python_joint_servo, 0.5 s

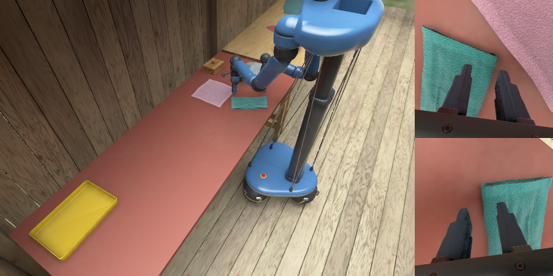R joints -3 -17 119 18 -111 -29, 288 -142 862, -18 28 -94, -57 75 33, 34. L joints -35 25 70 -9 -110 -111, 462 -13 862, -14 28 -95, 57 -76 -31, 32. Torso joints 737. Base. Camera -254 1407 2055, 39 -57 -73, -84 -54 -3
right.servo_j([-0.047, -0.296, 2.077, 0.312, -1.937, -0.506])
right.gripper.move(0.034)
left.servo_j([-0.611, 0.432, 1.217, -0.155, -1.924, -1.930])
left.gripper.move(0.032)
torso.move(0.737)
base.move(0.000, 0.000, 0.000)

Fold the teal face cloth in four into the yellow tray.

right.servo_j([-0.213, -0.293, 2.168, 0.124, -1.894, -0.650])
right.gripper.move(0.039)
left.servo_j([-0.575, 0.204, 1.631, -0.099, -1.954, -1.699])
left.gripper.move(0.037)
